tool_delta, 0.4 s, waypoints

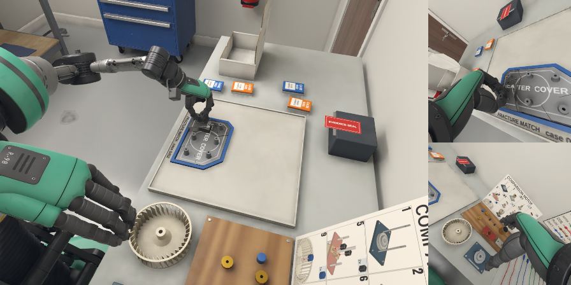R -163 337 176, 0 100 -1, 100 0 -2, 96, tips 15 -12 123, 21 106 124, 4 106 125, -13 107 122, -28 104 102. L -35 593 636, 0 100 1, -94 0 -35, 7, tips 15 -36 124, 24 -56 125, 6 -59 125, -10 -40 61, -21 -40 56. Base. Camera 653, 1 75 66, 100 -2 0

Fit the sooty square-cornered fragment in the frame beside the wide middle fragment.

R500500500t500500500 L499500508500500500493t500495499i499503499m500502499r500500500l500500500 B500500500
